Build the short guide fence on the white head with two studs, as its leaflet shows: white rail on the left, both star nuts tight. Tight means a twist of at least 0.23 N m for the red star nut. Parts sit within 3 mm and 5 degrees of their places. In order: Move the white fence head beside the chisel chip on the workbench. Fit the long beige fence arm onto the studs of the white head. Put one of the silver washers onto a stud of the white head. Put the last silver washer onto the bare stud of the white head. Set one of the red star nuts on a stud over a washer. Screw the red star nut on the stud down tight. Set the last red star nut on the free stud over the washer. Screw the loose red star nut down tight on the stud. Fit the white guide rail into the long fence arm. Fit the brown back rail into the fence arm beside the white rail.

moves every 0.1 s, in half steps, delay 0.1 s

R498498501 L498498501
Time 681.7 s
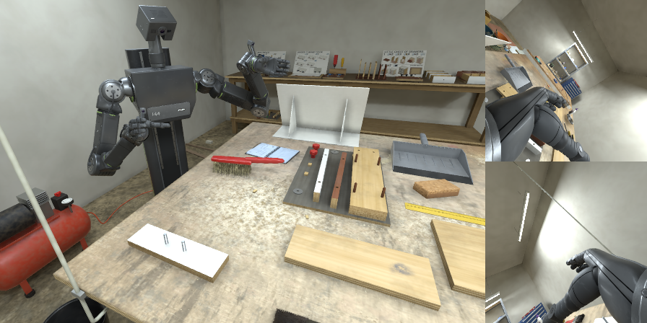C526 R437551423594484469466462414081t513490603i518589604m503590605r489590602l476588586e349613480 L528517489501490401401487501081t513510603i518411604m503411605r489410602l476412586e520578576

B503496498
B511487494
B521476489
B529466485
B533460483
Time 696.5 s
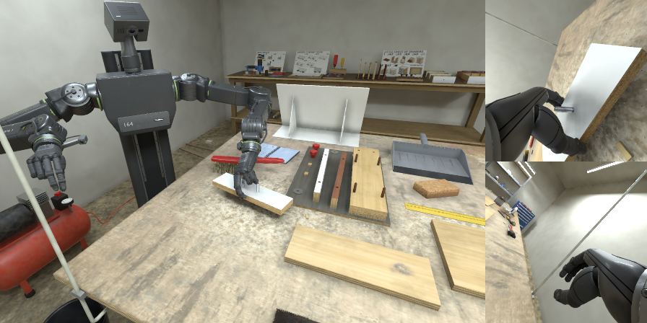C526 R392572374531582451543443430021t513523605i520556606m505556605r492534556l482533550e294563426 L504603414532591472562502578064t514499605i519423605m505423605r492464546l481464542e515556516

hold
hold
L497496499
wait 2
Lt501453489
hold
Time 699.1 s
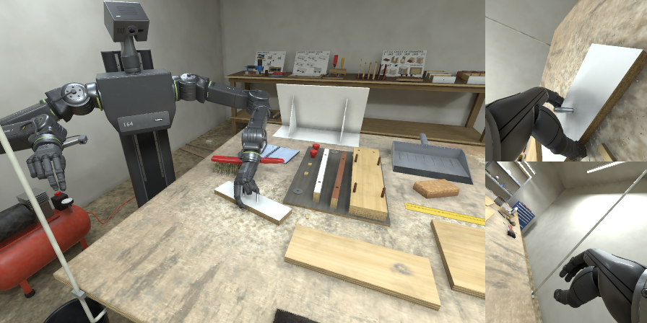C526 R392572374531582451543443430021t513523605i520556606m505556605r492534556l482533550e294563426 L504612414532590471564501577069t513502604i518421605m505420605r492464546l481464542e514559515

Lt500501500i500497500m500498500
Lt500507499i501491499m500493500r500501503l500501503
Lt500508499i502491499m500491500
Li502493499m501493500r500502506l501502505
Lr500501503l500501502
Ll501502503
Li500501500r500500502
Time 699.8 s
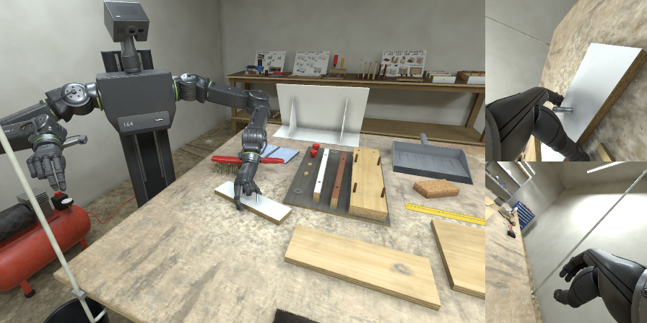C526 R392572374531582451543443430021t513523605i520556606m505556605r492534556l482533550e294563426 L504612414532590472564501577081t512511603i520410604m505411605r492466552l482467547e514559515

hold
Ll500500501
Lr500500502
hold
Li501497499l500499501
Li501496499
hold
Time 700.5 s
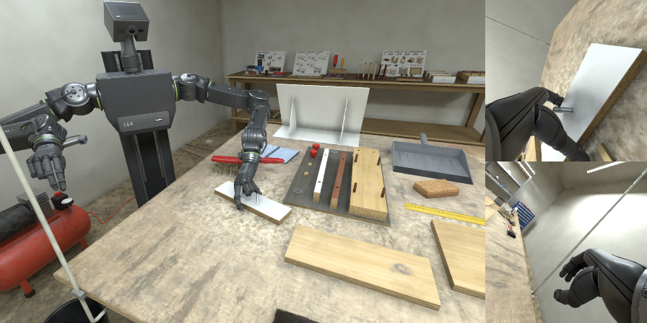C526 R392572374531582451543443430021t513523605i520556606m505556605r492534556l482533550e294563426 L504612414532590472564501577081t512511603i520413605m506411605r492466555l482468550e514559515

hold
R516500497 L498468501t500498501i500503501m500502500
R534504492 L498434501t500492501i500509501m500508500
R556506486 L500398500t500488501i500514501m500512500
R569510482e576544460 L499382498t500489501i500513500m500512500e506454499
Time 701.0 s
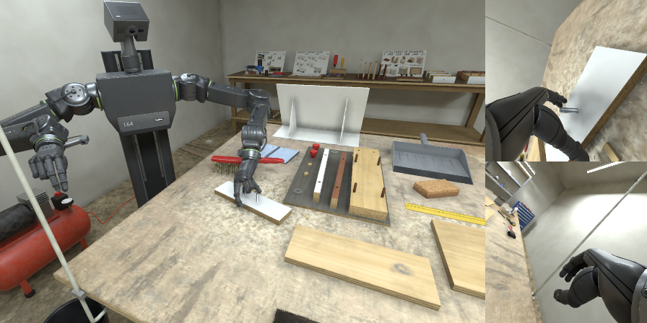C526 R394573373531582451543443430021t513523605i520556606m505556605r492534556l482533550e297566424 L504608414532590472564501577081t513508604i520414605m505414605r492466555l482467550e514558516

R579508479 L497380486497492504500i500512500m500512500
R582510477 L497392470493484508500t500496499i500513500m500512500
R584510477 L496428451488474512500t500496498i500513500m500512500
R582510473 L496462437484468517500t500493499i500512500m500512500
R582510471 L496486428482464518500t500490500i500505500m500505500
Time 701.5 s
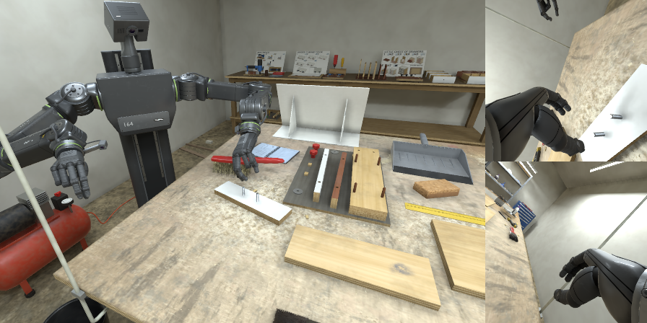C526 R410575368530582452543443430021t513523605i520556606m505556605r492534556l482533550e315575416 L504585409531591471558506581048t513495605i520436605m505434606r492466555l482467550e515550513

R579510466 L496496424479464517500t500488500i500504500m500506500
R577512462 L494500425479462517500t500489500
R573512458 L494500425478462518500t500497499i499504499m500504499
R570512452 L494500425478462518500t501484496i499509498m499510497r500500498l500500498
R566510448e572492487 L494500425478462518500t500497500i500499500m500501500r499500500l501500500
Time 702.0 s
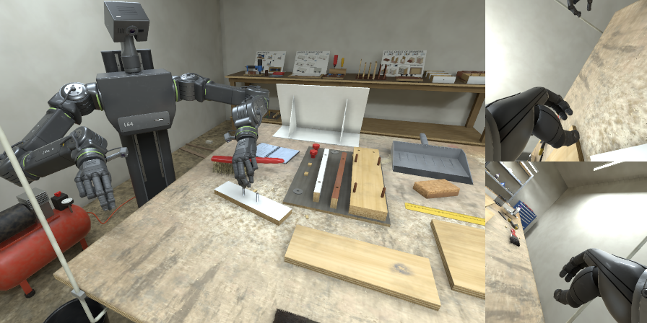C526 R428578360530582452543443430021t513523605i520556606m505556605r492534556l482533550e333579412 L503584393527590467532524592025t513481604i520444605m505443605r492466555l482467550e511553502

R562510441 L494502425479462517500t501490498i500503499m500504499r500500499l500500499
R559510438 L494500425479462517500t499504501i500496501m500495501r500500501l500500501
R552512434 L494500425479462517500t500504501i500497501
R549512432 L494500425479460517500e448526430
R545512429 L494502425479460517500t500502501e442520428
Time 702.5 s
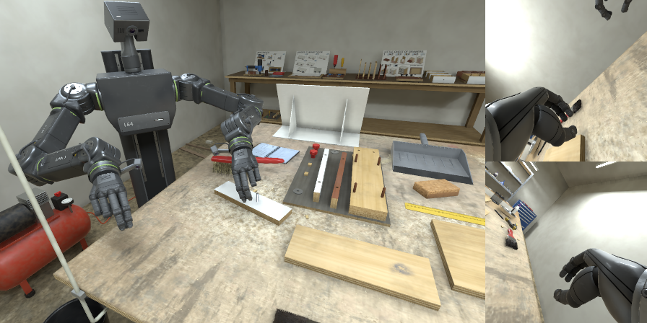C526 R441580347530582452543443430021t513523605i520556606m505556605r492534556l482533550e348576410 L502584376525589462502539592018t513475604i520445605m505445605r492466555l482467550e504559489

R544510427 L494500425479462517500e434520425
R542508431 L494500425478462515500e426516423
R536508438 L493500427478464515500
R529506450 L492502439482468513500
R520504463 L493502454487476509500
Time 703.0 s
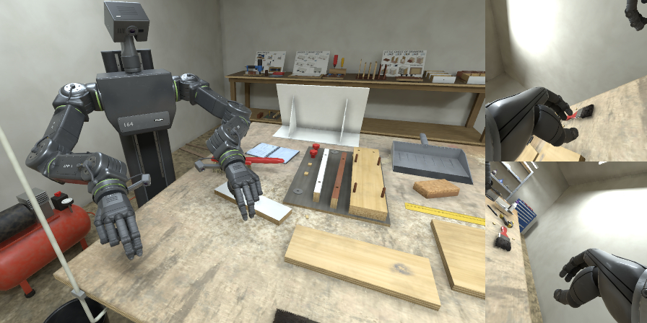C526 R451583332530582452543443430021t513523605i520556606m505556605r492534556l482533550e364570409 L502584359525586456471550582021t513477605i520444605m505443605r492466555l482467550e491563473

L495500476491484504500
L497500490
hold
R498498501
L499498503500500500500
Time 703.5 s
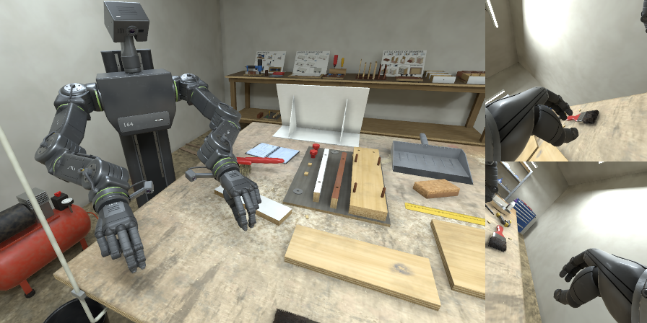C526 R454584327531582452543443430021t513523605i520556606m505556605r492534556l482533550e370567410 L501584353526585454460553574021t513477605i520444605m505443605r492466555l482467550e483563467

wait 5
R497498504
hold
hold
hold
B501501505
B503505519
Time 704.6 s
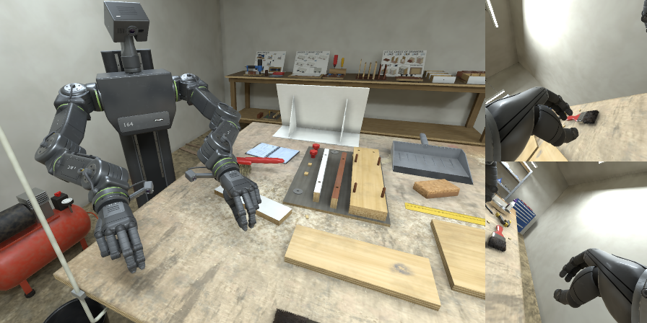C526 R454584327531582451543443430021t513523605i520556606m505556605r492534556l482533550e370567410 L501584353526585454460553574021t513477605i520444605m505443605r492466555l482467550e482562467

L502500504 B507509536
B509512549
R504500505 B510514554
B509513551
B507509538
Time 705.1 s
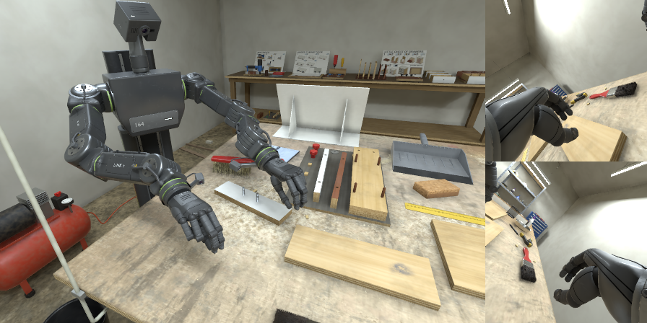C526 R491584340538582457554443438021t513523605i520556606m505556605r492534556l482533550e391567408 L534585373533585458448553567021t513477605i520444605m505443605r492466555l482467550e495563480

B503504520
hold
B500501501
B501501503
B501501505
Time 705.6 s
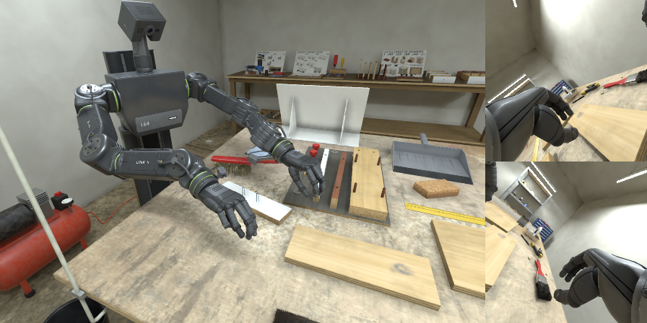C526 R502584345540582459557442441021t513523605i520556606m505556605r492534556l482533550e402568408 L543584381535585460445553564021t513477605i520444605m505443605r492466555l482467550e501563488

B501501506
B502502507
B502502509
B502503510
B502503511
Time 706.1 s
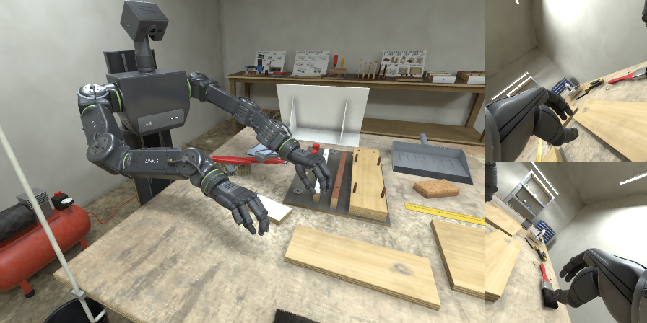C526 R509584349541582460558443443021t513523605i520556606m505556605r492534556l482533550e406567409 L549584385536585461443553563021t513477605i520444605m505443605r492466555l482467550e503563491

B502503513
B502503514
B503503514
B503504515
B503504516
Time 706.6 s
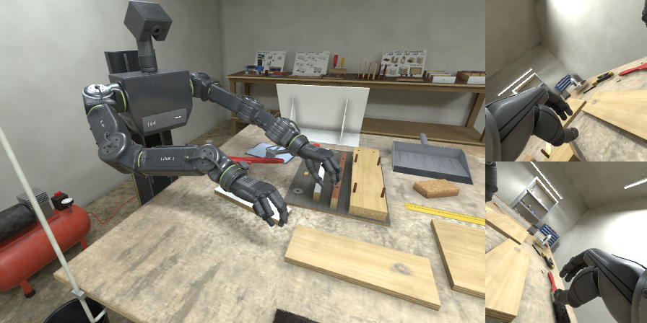C526 R519584355543582462561443446021t513523605i520556606m505556605r492534556l482533550e414567409 L557584393538585463440553560021t513477605i520444605m505443605r492466555l482467550e506563496

B503504517
B503504517
B503504517
B503504518
B504504518
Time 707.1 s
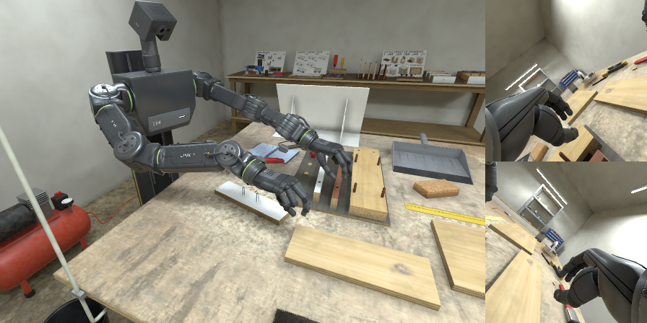C526 R533584363546582465565443450021t513523605i520556606m505556605r492534556l482533550e424567411 L568584404541585466436553555021t513477605i520444605m505443605r492466555l482467550e510563504

B504505517
B503505517
B503504517
B503503516
B503504515
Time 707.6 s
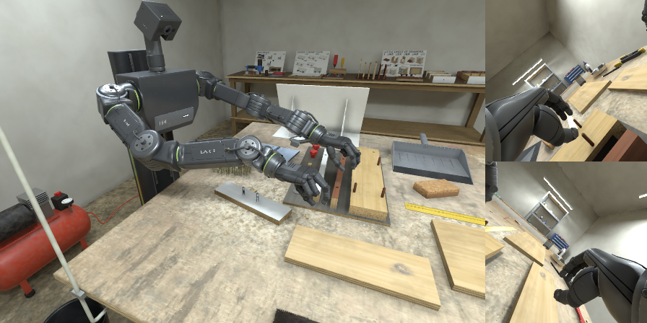C526 R546584373548582468568443454021t513523605i520556606m505556605r492534556l482533550e434567413 L578584416543585468432553551021t513477605i520444605m505443605r492466555l482467550e514563512

B503504515
B502503514
B502503513
B502503512
B502503511
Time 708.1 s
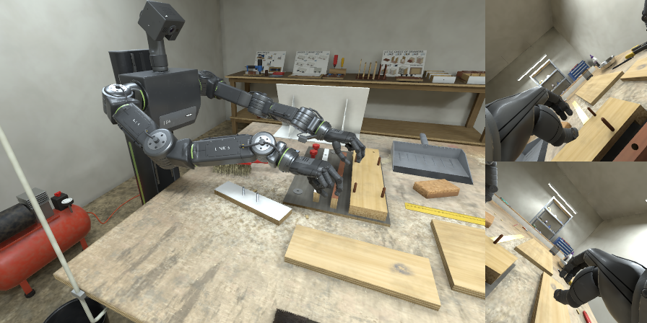C526 R555584381549582471570443458021t513523605i520556606m505556605r492534556l482533550e442567416 L585584426544585471430553548021t513477605i520444605m505443605r492466555l482467550e516563518

B502502509
B502502508
B501502507
B501501505
B501501504
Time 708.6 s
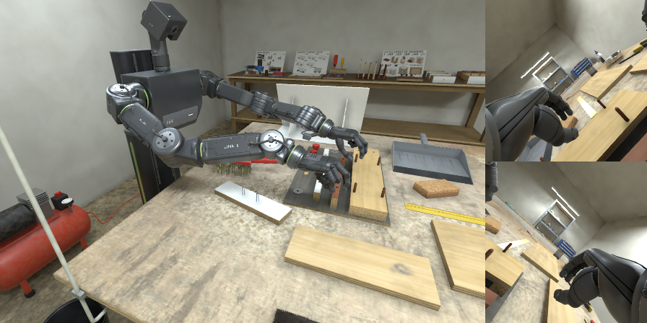C526 R561584387550582473572443460021t513523605i520556606m505556605r492534556l482533550e447567418 L590584433545585472428553545021t513477605i520444605m505443605r492466555l482467550e518563523

hold
hold
hold
hold
hold
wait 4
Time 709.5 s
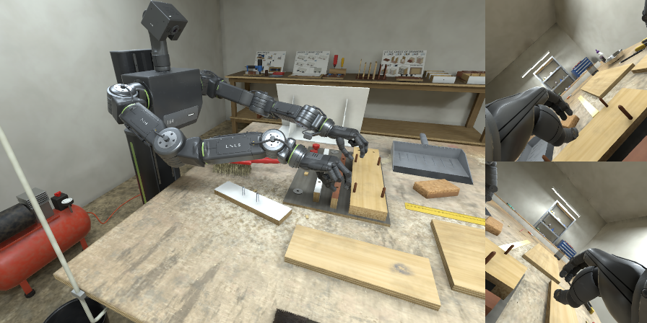C526 R562584388551582473572443461021t513523605i520556606m505556605r492534556l482533550e448567418 L591584434545585472428553545021t513477605i520444605m505443605r492466555l482467550e518563524

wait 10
B500500502
B501500506
B501500509
B501500508
B501500504
hold
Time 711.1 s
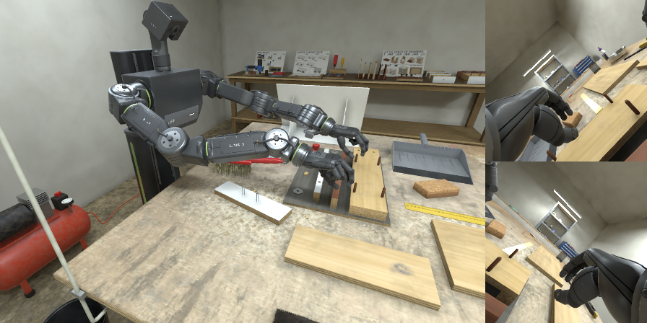C526 R565584391551582474573443462021t513523605i520556606m505556605r492534556l482533550e451567419 L593584437546585473427553543021t513477605i520444605m505443605r492466555l482467550e518563526

B500500497
B499500491
B498500489
hold
hold
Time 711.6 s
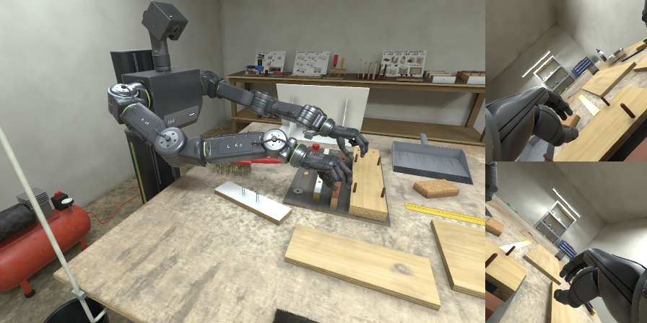C526 R563584388551582473572443461021t513523605i520556606m505556605r492534556l482533550e448567418 L591584434545585473428553545021t513477605i520444605m505443605r492466555l482467550e518563524

hold
hold
hold
hold
hold
hold
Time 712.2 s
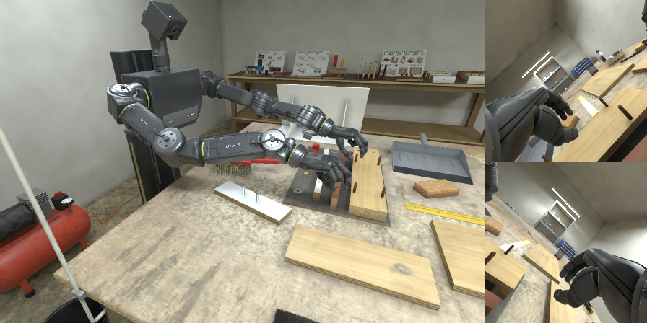C526 R562584388551582473572443461021t513523605i520556606m505556605r492534556l482533550e448567418 L591584434545585472428553545021t513477605i520444605m505443605r492466555l482467550e518563524

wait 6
B500500501
B500500510
B500500526
B500500541
B499500547
B499500542
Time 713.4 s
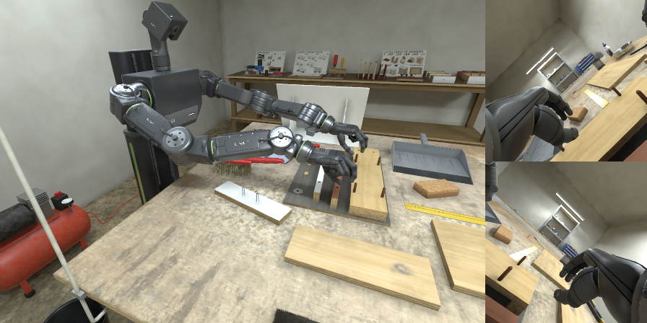C526 R571584399553582477574443466021t513523605i520556606m505556605r492534556l482533550e455567421 L596584447547585476425553540021t513477605i520444605m505443605r492466555l482467550e517563531

B500500528
hold
hold
hold
hold
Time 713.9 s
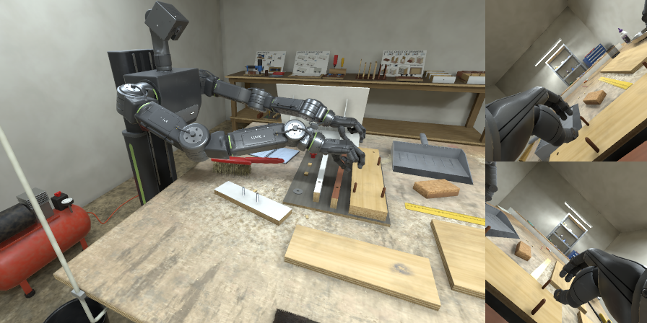C526 R581584414554582481577443472021t513523605i520556606m505556605r492534556l482533550e464567426 L602584464549585480422553533021t513477605i520444605m505443605r492466555l482467550e516563541

hold
hold
hold
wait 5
L496498502
L495498504
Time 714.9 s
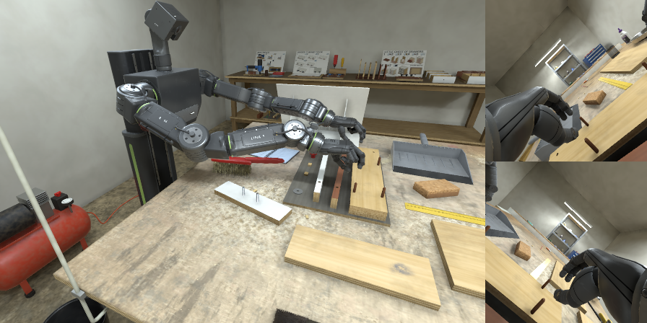C526 R581584414554582481577443472021t513523605i520556606m505556605r492534556l482533550e463567426 L602584464549585480422553533021t513477605i520444605m505443605r492466555l482467550e516563541

hold
hold
hold
hold
R506526499 L505524502500498500500
R516552497 L513550503
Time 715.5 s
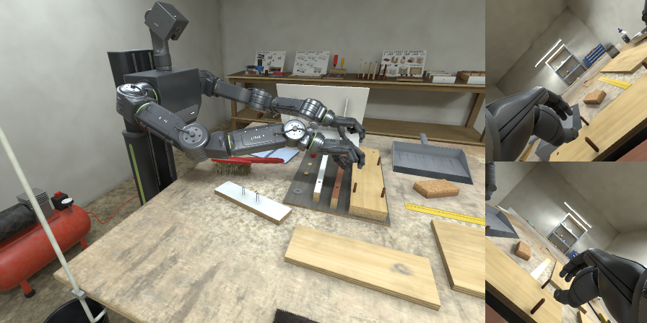C526 R581584414554582481577443472021t513523605i520556606m505556605r492534556l482533550e463567426 L602584464549585480422553533021t513477605i520444605m505443605r492466555l482467550e516563542

R517568498 L513566505
R509566500 L506566504500498500500
R501554502 L499554503
R496542502 L496542502
R496526502 L496524502
